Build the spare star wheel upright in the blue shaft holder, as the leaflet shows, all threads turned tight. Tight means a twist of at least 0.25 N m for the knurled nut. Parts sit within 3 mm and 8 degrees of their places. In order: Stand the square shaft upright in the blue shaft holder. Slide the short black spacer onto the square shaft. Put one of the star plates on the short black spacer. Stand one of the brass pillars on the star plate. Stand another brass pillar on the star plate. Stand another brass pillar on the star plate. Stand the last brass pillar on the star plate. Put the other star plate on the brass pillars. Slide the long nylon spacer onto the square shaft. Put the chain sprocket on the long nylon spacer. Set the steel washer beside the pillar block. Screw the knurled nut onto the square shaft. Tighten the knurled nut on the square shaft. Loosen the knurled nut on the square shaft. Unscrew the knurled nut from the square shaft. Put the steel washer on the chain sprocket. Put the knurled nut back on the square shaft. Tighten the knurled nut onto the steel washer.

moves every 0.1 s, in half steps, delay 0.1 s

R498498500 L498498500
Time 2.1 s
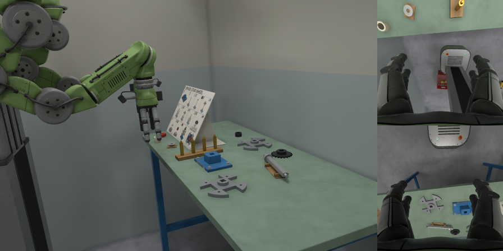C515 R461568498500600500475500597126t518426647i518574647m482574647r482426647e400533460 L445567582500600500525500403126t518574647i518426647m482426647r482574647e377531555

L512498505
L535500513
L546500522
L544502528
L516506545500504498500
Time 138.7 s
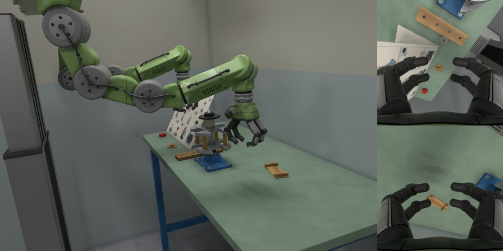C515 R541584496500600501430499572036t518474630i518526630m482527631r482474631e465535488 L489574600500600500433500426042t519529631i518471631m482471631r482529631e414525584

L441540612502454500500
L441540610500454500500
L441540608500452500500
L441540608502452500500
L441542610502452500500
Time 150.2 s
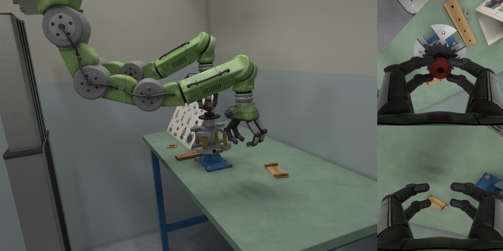C515 R541585496500600501430499572036t518474630i518526630m482527631r482474631e464534488 L514562552500600501553499585023t518520631i518481631m482480631r482521631e441522565

Re504500500 L496500502500616500500i498511494m498509496r498488494e502502500
L496500502500616500500i498512494m498509496r498488494
L496500502500618500500i498511494m498509496r498488494
L496500502500618500500i498511494m497509496r498488494
L496500502500618500500t500494496i498510495m498509496r498489495
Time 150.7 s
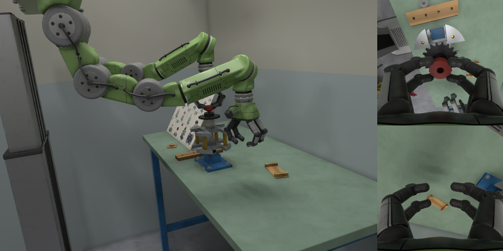C515 R541584496500600501430500572036t518474630i518526630m482527631r482474631e464534488 L515562552500600500600500490023t518520631i518481631m482480631r482521631e442524565

L496500502500618500500t500497498i499505498m499504498r499495498
L496500502500616500500t500501500i500500501m500500501r500500501
L496500502500582498500i500499500m500499500r500501500
L496500500500534498500t500502500i500498500m500498500r500502500
Lt500503500i500497500m500497500r500503500
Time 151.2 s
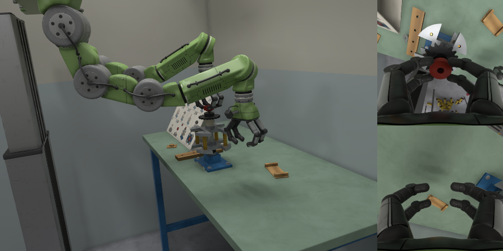C515 R541585496500600501430500572036t518474630i518526630m482527631r482474631e464534488 L515563552501600500561499421025t518521631i518480631m482480631r482522631e442527565

L496498502500500500500t500504500i500497500m500496500r500503500
Lt500502500i500497500
L496498502500498500500i500497500
L496496502500464500500
L496496502500416500500r500500499
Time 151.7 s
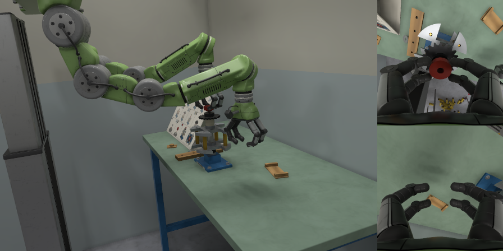C515 R541585496500600501430500572036t518474630i518526630m482527631r482474631e464534488 L515563552501600500569500427033t518525631i518476631m482476631r482525631e442527565

L496498502500390500500i500500499
L496500502500384500500
L496498500500382498500
L496498500500382498500
L496498502500384500500
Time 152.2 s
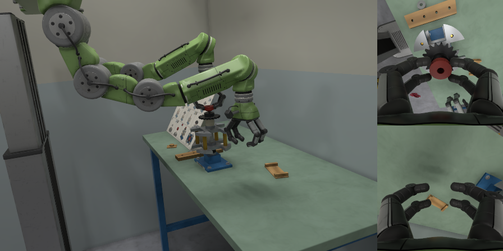C515 R541585496500600501430499572036t518474630i518526630m482527631r482474631e464534488 L514563552501600501599499517033t518525631i518476630m482476631r482524630e441523565

L496498502500384500500
L498498500500384500500
L498498500500384500500
Re504500500 L498496500500382500500e500464502
L496498502500382500500
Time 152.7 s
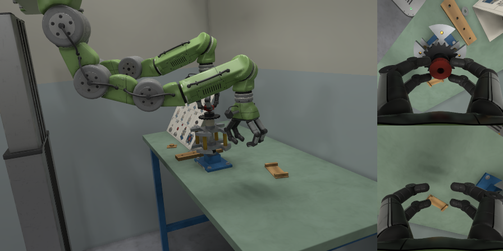C515 R541585496500600501430499572036t518474630i518526630m482527631r482474631e464534488 L515563552499600501529499596033t518525631i518476630m482476631r482524630e440517565

L496498502500384500500
Re504502500 L496500502500384500500e502484502
L498496502500382498500
Re504502500 L498498502500384498500e502486502
L498498502500384500500e506496502
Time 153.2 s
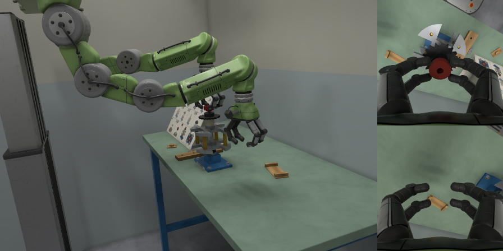C515 R541585496500600501430499572036t518474630i518526630m482527631r482474631e464535488 L515563552499600500420499560033t518525631i518476630m482476631r482524630e439509565

L498498502500382500500
Re504492500 L498498502500382498500e502502502
L496498502500382498500
L496498502500382500500e500500502
L496498502500382500500e502506502
